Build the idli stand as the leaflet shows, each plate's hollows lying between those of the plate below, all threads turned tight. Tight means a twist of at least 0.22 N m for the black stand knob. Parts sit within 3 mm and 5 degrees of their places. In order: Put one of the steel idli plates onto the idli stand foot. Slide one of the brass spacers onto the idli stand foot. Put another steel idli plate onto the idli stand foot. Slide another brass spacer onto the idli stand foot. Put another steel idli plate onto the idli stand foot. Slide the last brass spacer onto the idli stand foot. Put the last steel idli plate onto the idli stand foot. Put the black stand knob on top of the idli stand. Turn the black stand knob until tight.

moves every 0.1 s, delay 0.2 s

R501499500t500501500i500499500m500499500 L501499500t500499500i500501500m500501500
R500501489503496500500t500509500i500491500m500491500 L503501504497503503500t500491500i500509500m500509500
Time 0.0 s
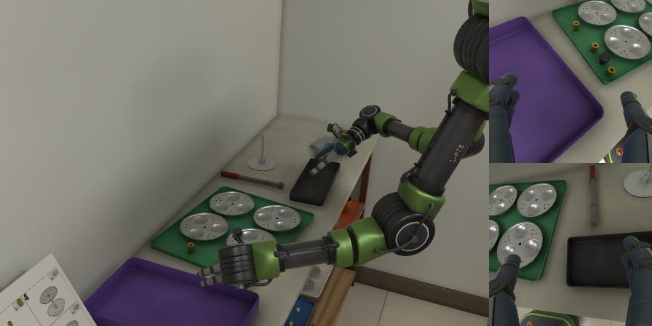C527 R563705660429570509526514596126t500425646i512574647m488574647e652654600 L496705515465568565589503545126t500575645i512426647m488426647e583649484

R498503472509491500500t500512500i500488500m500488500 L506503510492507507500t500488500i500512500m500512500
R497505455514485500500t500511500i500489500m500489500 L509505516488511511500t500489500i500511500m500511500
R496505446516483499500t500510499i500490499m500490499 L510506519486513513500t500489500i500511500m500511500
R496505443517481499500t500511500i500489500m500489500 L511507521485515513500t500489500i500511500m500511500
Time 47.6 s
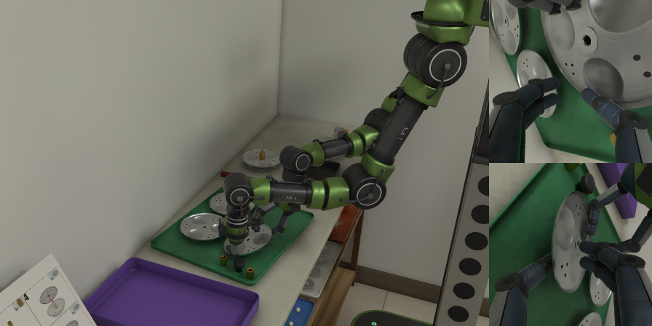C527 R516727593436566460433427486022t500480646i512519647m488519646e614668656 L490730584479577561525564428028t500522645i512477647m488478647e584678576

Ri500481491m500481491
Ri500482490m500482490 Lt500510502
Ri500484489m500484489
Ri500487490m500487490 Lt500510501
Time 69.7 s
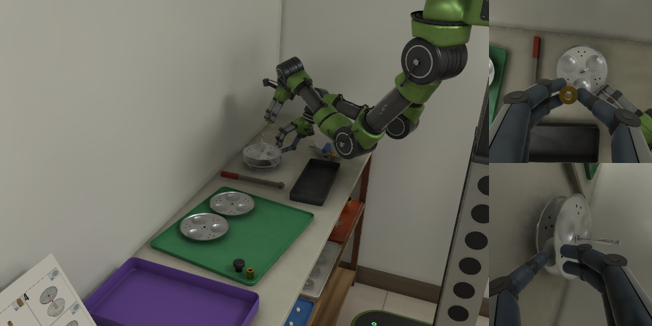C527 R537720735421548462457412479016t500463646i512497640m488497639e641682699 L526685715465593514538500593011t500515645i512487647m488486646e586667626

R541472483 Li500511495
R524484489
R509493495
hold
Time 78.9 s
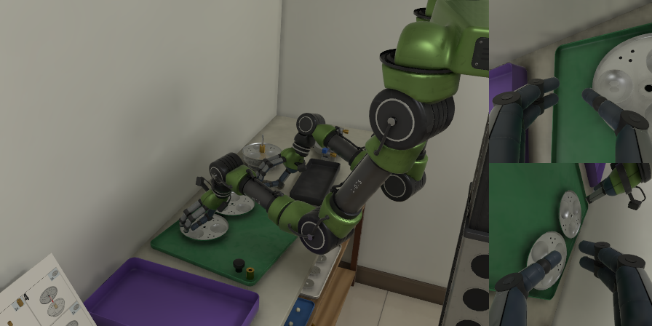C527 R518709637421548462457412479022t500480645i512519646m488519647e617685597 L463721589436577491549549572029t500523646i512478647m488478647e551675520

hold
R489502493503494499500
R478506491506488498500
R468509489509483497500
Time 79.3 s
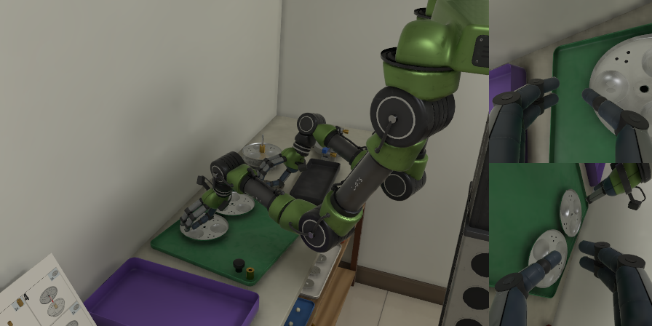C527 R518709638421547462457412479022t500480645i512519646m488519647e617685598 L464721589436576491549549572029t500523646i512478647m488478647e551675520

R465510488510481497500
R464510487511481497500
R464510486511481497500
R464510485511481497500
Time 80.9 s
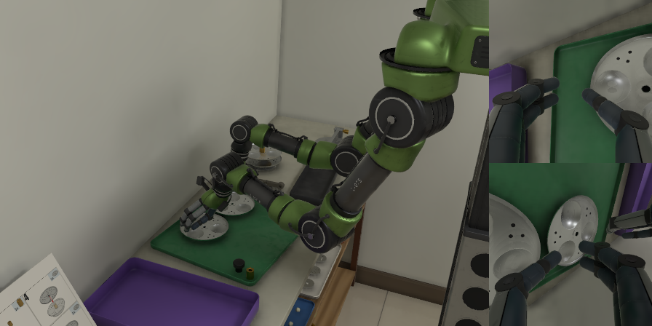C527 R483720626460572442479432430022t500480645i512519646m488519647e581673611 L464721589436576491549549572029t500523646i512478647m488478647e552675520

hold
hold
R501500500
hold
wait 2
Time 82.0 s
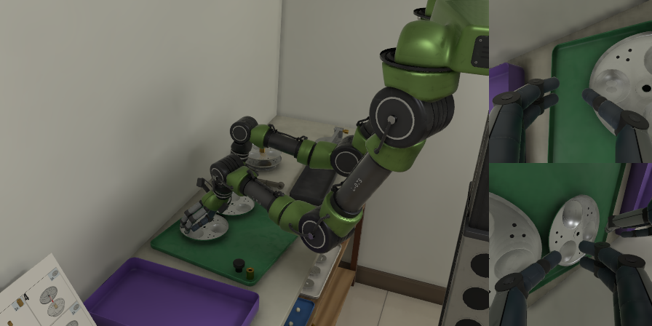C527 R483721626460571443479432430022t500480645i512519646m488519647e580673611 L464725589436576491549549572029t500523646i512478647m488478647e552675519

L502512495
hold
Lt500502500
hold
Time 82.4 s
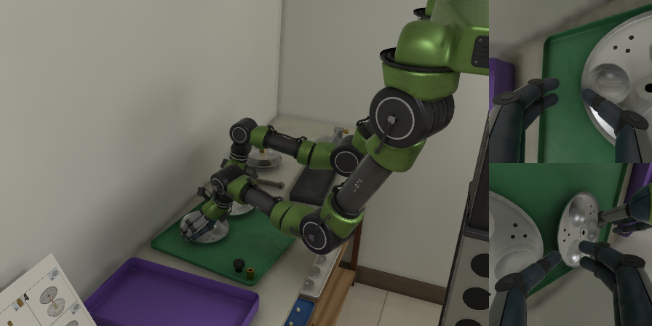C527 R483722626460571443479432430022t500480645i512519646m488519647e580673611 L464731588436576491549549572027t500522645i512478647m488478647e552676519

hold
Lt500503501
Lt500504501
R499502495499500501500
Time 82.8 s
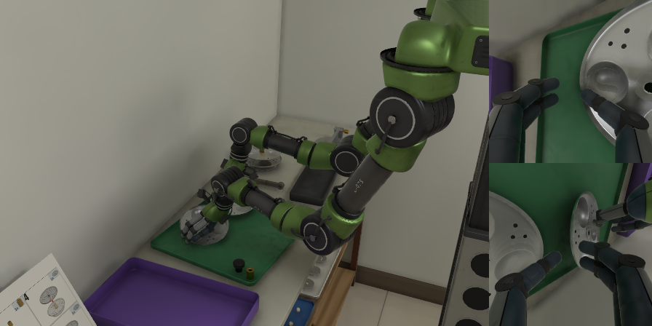C527 R483722626460571443479432430022t500480645i512519646m488519647e580673611 L464731588436576491549549572027t500522645i512478647m488478647e552676518

R497507486498501502500
R494510479497502503500 Lt500505502
R492509476
R490507476
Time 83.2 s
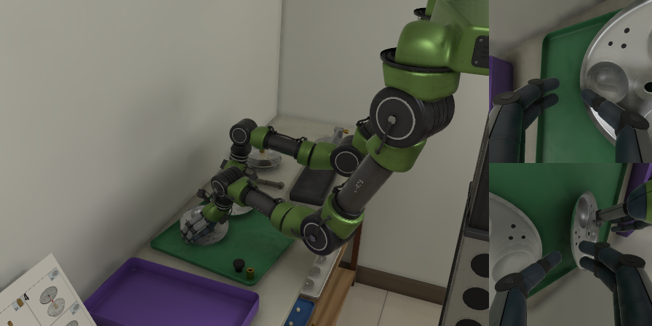C527 R482723625460571442479431431022t500480645i512519646m488519647e581673610 L464731588436576491549549572027t500522645i512478647m488478647e552676518

R490506476
R491504480 Lt500505501
hold
Lt500506501
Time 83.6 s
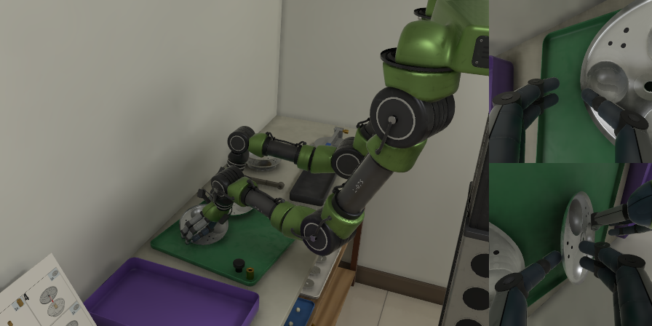C527 R479725618457569441480429432022t500480645i512519646m488519647e580673608 L464731588436576491549549572028t500523645i512478647m488478647e552676518

R500500498
hold
hold
hold
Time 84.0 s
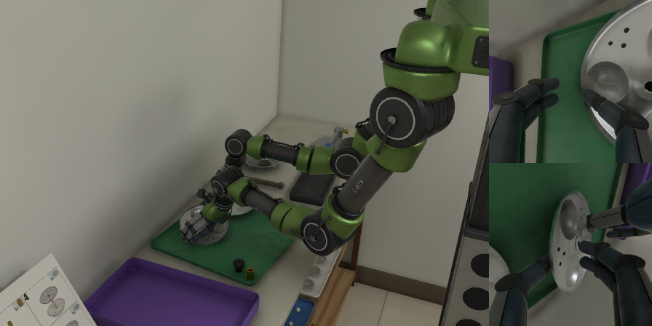C527 R477726615457569441480429432022t500480645i512519646m488519647e579673607 L464731588436576491549549572028t500523645i512478647m488478647e552676518

Ri500483495m500483494
Ri500480492m500480492
Ri500481491m500481491 Lt500506502
Ri500482489m500482489
Ri500484489m500484489
Ri500487489m500484487 L501502499t500507501
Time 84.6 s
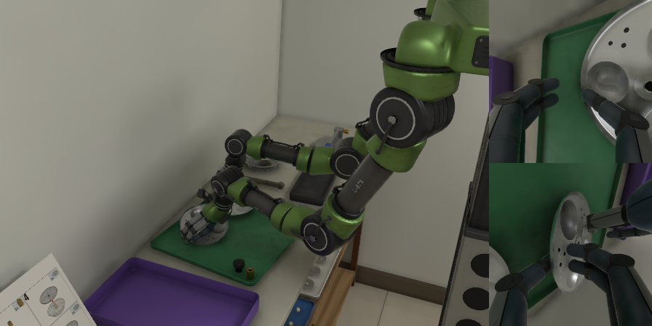C527 R477726615457569441480429432005t500480645i512502640m488501640e579673607 L464731588436576491549549572028t500523645i512478647m488478647e552676518

Ri500490490m500485487
Ri500490488m500486486
Ri500489488m500486486
Ri500490487m500487485
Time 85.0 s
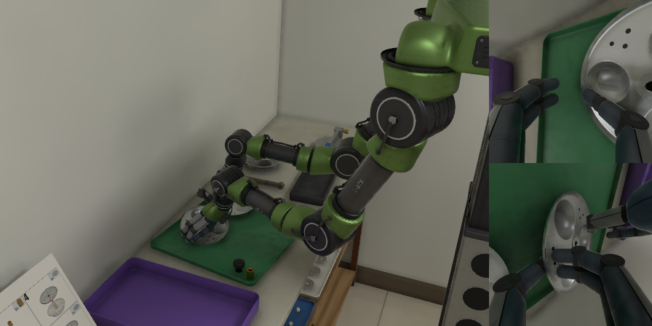C527 R477726615457569441480429432000t500476646i512487629m488489630e579673607 L464731588436576491549549572028t500523645i512478647m488478647e552676518

Ri500492489m500489486
Ri500496491m500491488 Lt500507502
hold
hold
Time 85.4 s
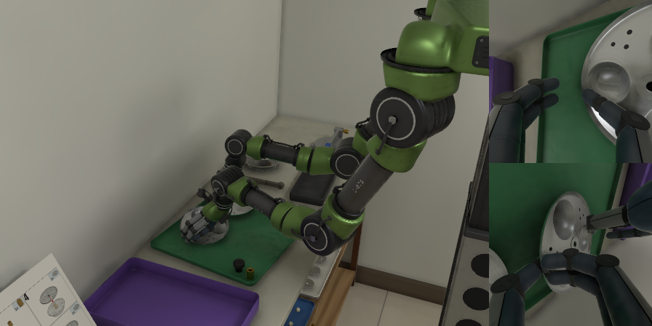C527 R477726614457568441480429432000t500472647i512480619m488481621e579673607 L464731588436576492549549572029t500524645i512478647m488478647e552676518

hold
L501501498
L502486498t500505502
L505470498499499500500
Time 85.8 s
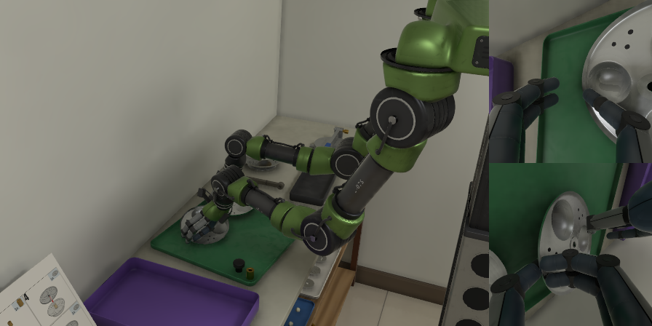C527 R477726614457569441480429432000t500472647i512480616m488480618e579673607 L464731588436576492549549572030t500524645i512478647m488478647e552676518

L512460496499495500500
R501498499499500500500 L519458494500490500500t500497499
R502494499492500500500 L527467490500484500500t500495498
R501490500485500499500 L532476487500480500500t500495498
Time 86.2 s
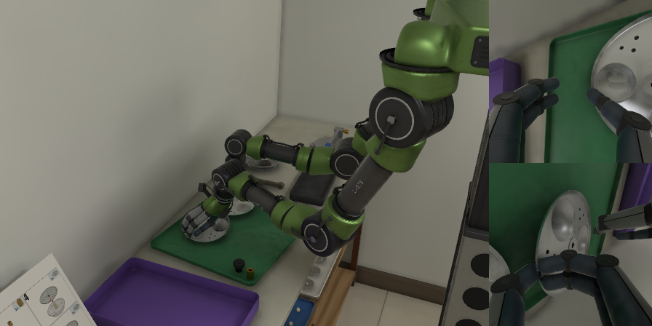C527 R477726615457569441480429432000t500472647i512479613m488478615e579673607 L465724587436577491548549573034t500529647i512478647m488478647e553676518

R501487501479500499500 L534484486500477500500t500497499
R502485502477500500500 L534487486500476500500
R511485501478503500500 L535488486499476500500
R523485500480508501500 L535488486499476500500
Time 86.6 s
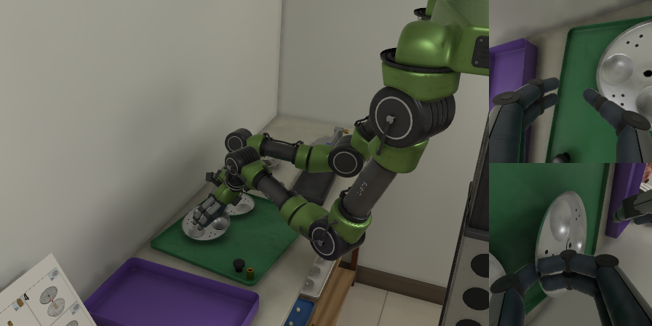C527 R477724615457561433479422442000t500472647i512478613m488477615e578671610 L474715583440577479534549581030t500524645i512478647m488478647e558678516

R540487498486514501500 L536488485500476500500
R555490496492519501500 L534488485500477500500
R565492495497522501500 L525491489500483500500
R569493495499524501500
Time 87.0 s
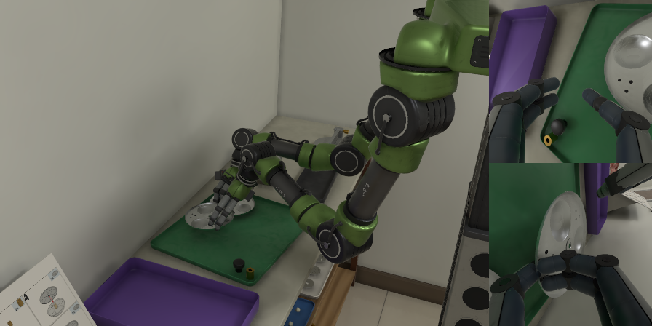C527 R482720615452545425477411462000t500472647i512478613m488477614e583674611 L485712578447577464512549586029t500524645i512478647m488478647e563680515

R570493495499524500500
R569493495499524500500
R569493494499524500500
R565494494500523501500
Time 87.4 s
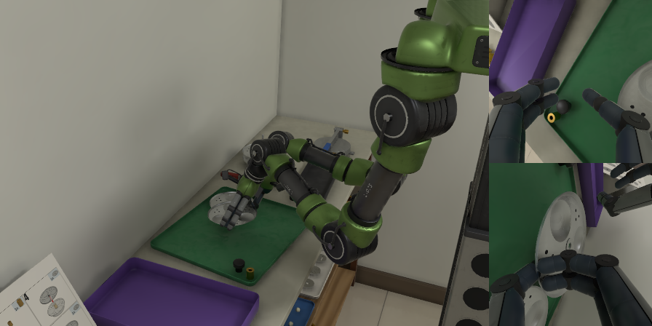C527 R503717613434543439469410470000t500472647i512478613m488477614e609684600 L491710575453577456499549587029t500524645i512478647m488478647e564680515

R548495495500517501500
R528496497
hold
hold
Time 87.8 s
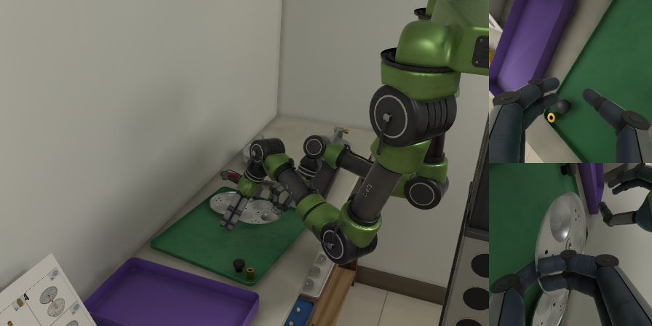C527 R523716611421543457463410479000t500472647i512478613m488477614e633684586 L491710575453577456499549587029t500524645i512478647m488478647e564680515

hold
L501499499
hold
hold
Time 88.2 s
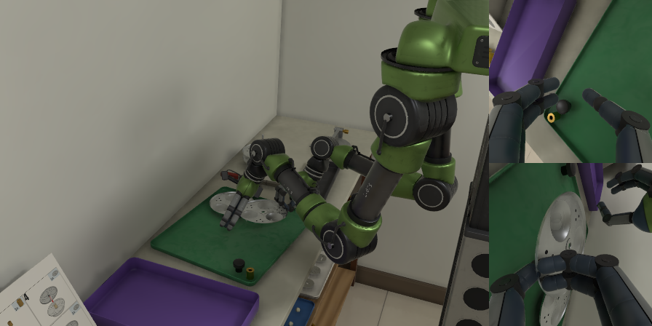C527 R525715611419542459462409481000t500472647i512478613m488477614e636684584 L491710576454577456499549587029t500524645i512478647m488478647e564680515

L502499498
R501500498
hold
L501499499
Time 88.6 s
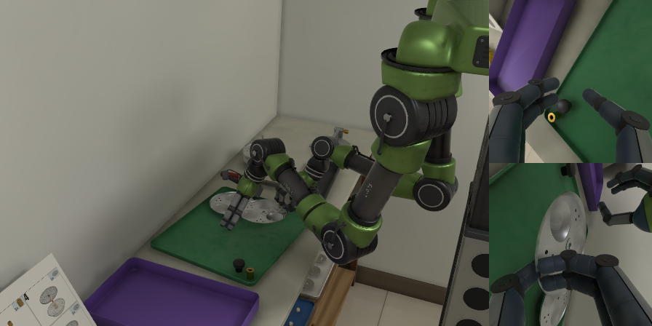C527 R525715611419542459462409481000t500472647i512478613m488477614e636684583 L491710575453577456499549587029t500524645i512478647m488478647e564680515

R501499499
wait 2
L501499499
R501494499e499495500 L501494499e500495500
R501486499e499487500 L501486499e500487500
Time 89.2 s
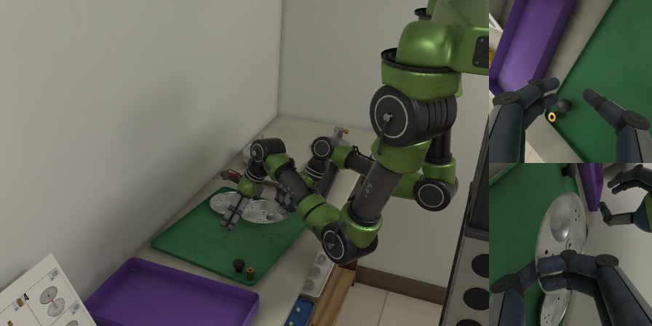C527 R525715611419542459462409481000t500472647i512478613m488477614e636684583 L492710575453577456499549587029t500524645i512478647m488478647e564680515

R501476499e499479500 L501476499e500479500
R501469499e499474501 L501469499e499474501
R501467499e499473501 L501467499e499472501
R501468499e499472501 L501469499e499472501
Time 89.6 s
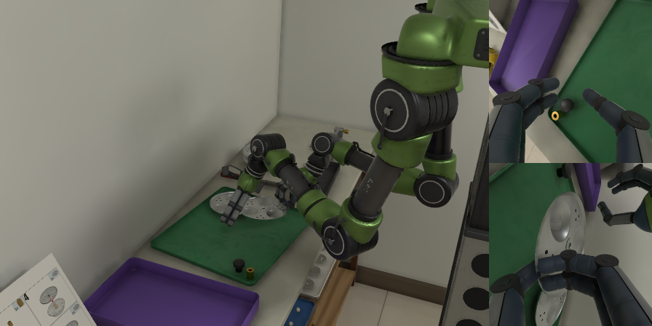C527 R526710611419542459462409481000t500472647i512478613m488477614e636679583 L492704575453577456499549587029t500524645i512478647m488478647e564675515

R501473499e499472500 L500474499e500472500
R500481499e500476500 L500482499e501476499
hold
R501496499 L501496499
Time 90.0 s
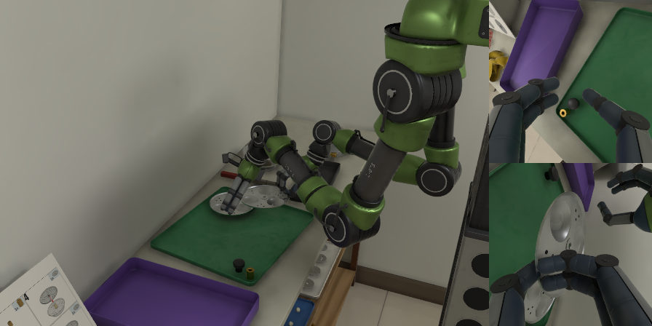C527 R526701611419542459462409481000t500472647i512478613m488477614e636672583 L492696575453577456499549587029t500524645i512478647m488478647e564668515

hold
hold
R501502500 L501499498500501501500
R501518501 L499500490497508501500
R501534501499501500500 L498501480494515502500
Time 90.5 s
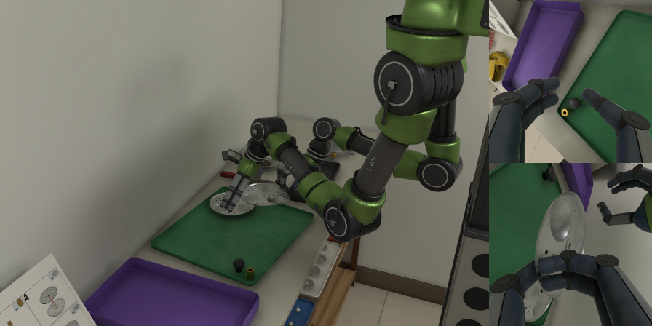C527 R526700611419542459462409481000t500472647i512478613m488477614e636668583 L492694575453577456499549587029t500524645i512478647m488478647e564665515

R501533501 L496502472492520502500
L495502469491522502500
L495503467491523502500
L495503468491524502500
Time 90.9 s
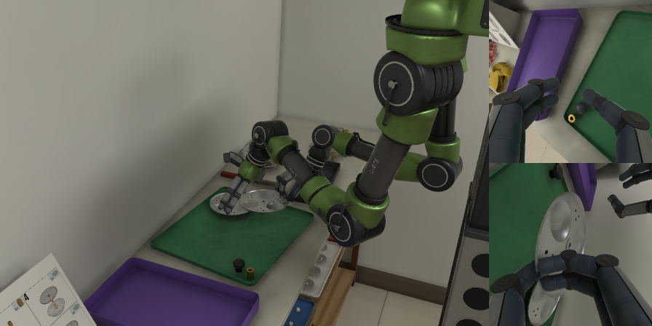C527 R525708612419542459462409482000t500472647i512478613m488477614e636668583 L491695571447574459509553584029t500524645i512478647m488478647e567666510

L495503467491524502500
L495503468491524503500
L495503467490524503500
L496503467490523503500
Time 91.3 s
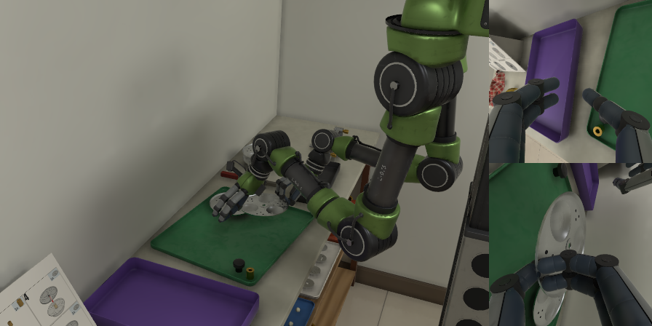C527 R526710612419542460462409482000t500472647i512478613m488477614e636668583 L488695561435569467528561574029t500524645i512478647m488478647e572668501

L496503467490523502500
L495503467491523502500
L495503468491524502500
L494502468491524503500
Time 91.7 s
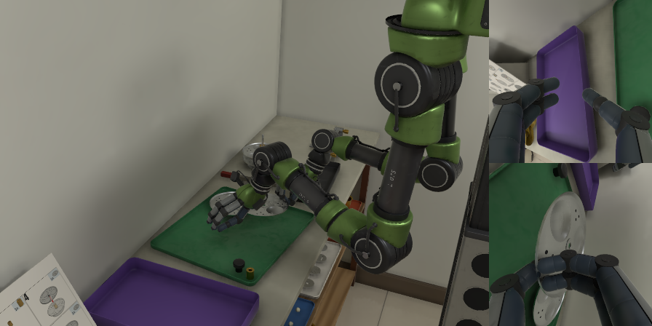C527 R526710612419542460462409482000t500472647i512478613m488477614e636668583 L486697551426564478543569558029t500524645i512478647m488478647e578669493

L495502468490524503500
L495503467490524503500
L495503467490523503500
L495503467490523502500
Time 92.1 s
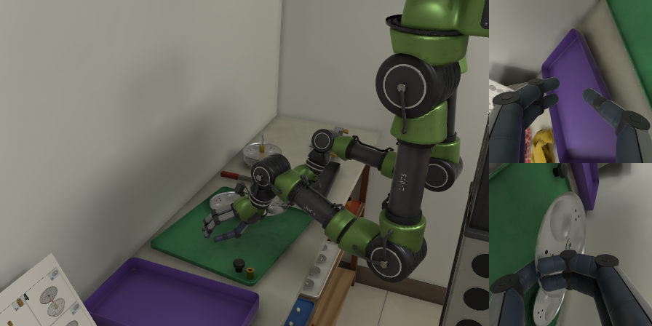C527 R525710612419542460462409482000t500472647i512478613m488477614e636668583 L483698542420560493554576538029t500524645i512478647m488478647e584669487

L494503468491523502500
L494502468491524502500
L494502468490524502500
L495502467490524502500
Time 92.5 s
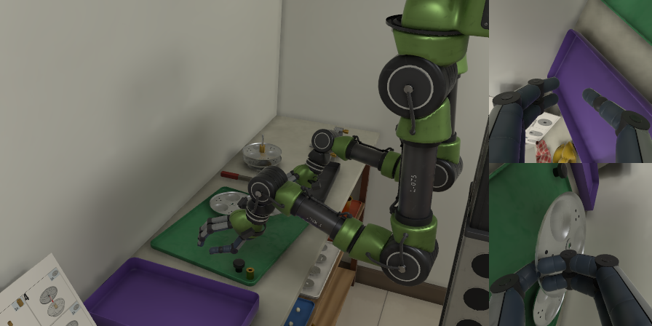C527 R526710612419542460462409482000t500472647i512478613m488477614e636668583 L480698532419558508558580515029t500524645i512478647m488478647e590669485

L494502467490523501500
L494502467490523500500
L494502468490523499500
L494502468489523498500
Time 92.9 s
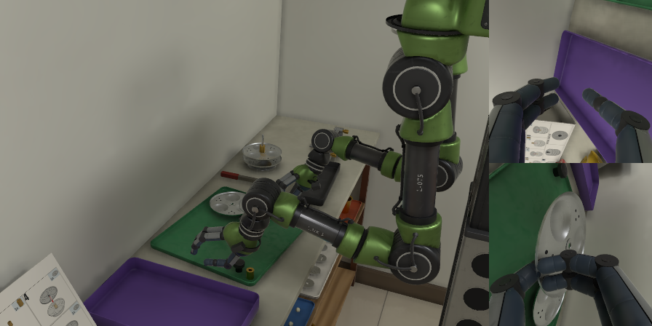C527 R525710612419542460462409482000t500472647i512478613m488477614e636668583 L478699522422558523557582491029t500524645i512478647m488478647e593668486

L493502468489523497500
L494502469489522495500
L494502472488522494500
L497503477488522493500
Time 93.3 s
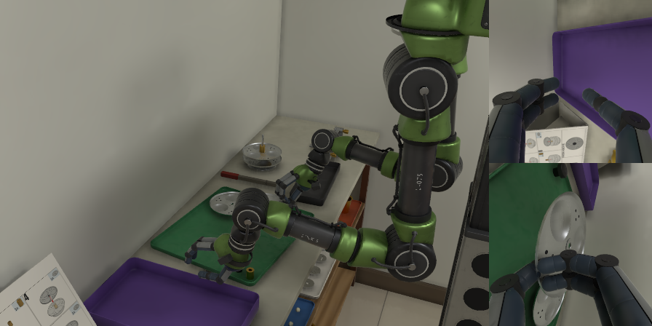C527 R525710612419542460462409482000t500472647i512478613m488477614e636668583 L475700512430562536553579468029t500524645i512478647m488478647e589669489

L499504485488522493500
L502505492488522493500
L505505500488522494500
L508506507488521494500
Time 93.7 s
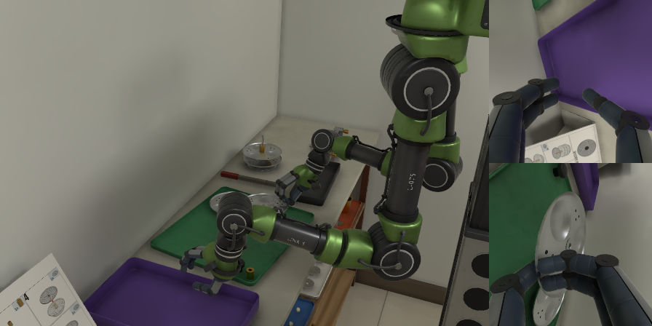C527 R525710612419542460462409482000t500472647i512478613m488477614e636668583 L474702505444571543547570446029t500524645i512478647m488478647e581669490

L510507514488521494500
L512508520488521493500
L513509523488522493500
L513509525489522493500
